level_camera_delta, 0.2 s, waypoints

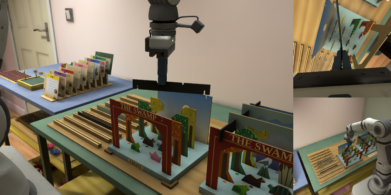R 41 189 663, -1 100 2, -26 1 -97, 2. Base. Camera 411, 0 34 94, 100 1 0

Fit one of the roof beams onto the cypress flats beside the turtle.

R515498487499496500498
